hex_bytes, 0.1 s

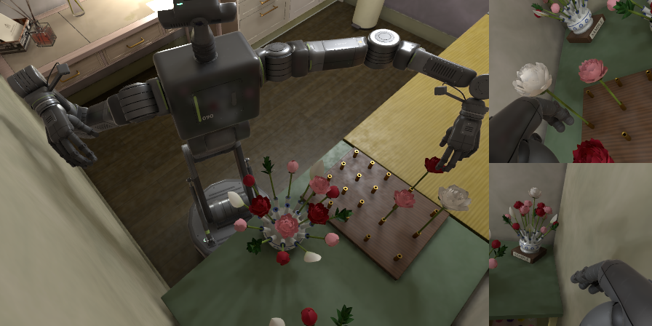R -440 672 514, 51 86 -8, 27 -25 -93, 96, tips 15 -12 123, 21 106 124, 4 106 125, -13 107 122, -28 104 102. L 591 813 557, 0 100 0, 35 0 94, 81, tips 15 2 124, 24 -95 125, 6 -94 125, -10 -40 66, -22 -39 59. Base. Camera 1092, -3 83 55, 100 3 0

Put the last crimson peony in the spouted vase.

8008008008008008000008008008008008008008008008008008008008008008007FD7FC87580080080045F8007D4800800820800807821800800800800800800800800800800
